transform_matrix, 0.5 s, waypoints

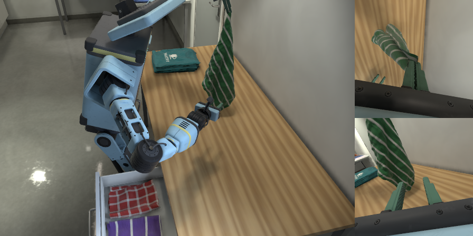R 469 -104 1046, 50 85 -18, 86 -50 0, 39. L 520 201 1387, 37 -1 -93, 93 -1 37, 2. Base. Camera 317 -1238 1893, -2 77 -64, 100 4 0
right matrix: 0.086 0.864 0.495 0.469 0.153 -0.503 0.851 -0.104 0.984 0.003 -0.176 1.046; gripper: 0.039
left matrix: 0.009 0.928 0.372 0.520 1.000 -0.007 -0.007 0.201 -0.004 0.372 -0.928 1.387; gripper: 0.002
base: 0.000 0.000 0.000

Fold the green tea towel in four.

right matrix: 0.087 0.865 0.495 0.469 0.154 -0.502 0.851 -0.104 0.984 0.002 -0.177 1.046
left matrix: 0.008 0.928 0.372 0.520 1.000 -0.005 -0.007 0.201 -0.005 0.372 -0.928 1.387; gripper: 0.000
